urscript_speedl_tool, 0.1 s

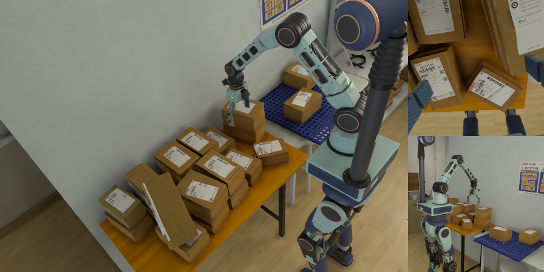R 9 1030 1194, -1 100 1, 58 0 82, 138. Base. Camera 2027, -11 68 72, 99 16 0

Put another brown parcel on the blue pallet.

speedl(in_tool([-0.097, -0.209, -0.018, -0.01, 0.00, 0.12]), a=5)
rq_move(0)
set_base([0.000, 0.000, 0.00])
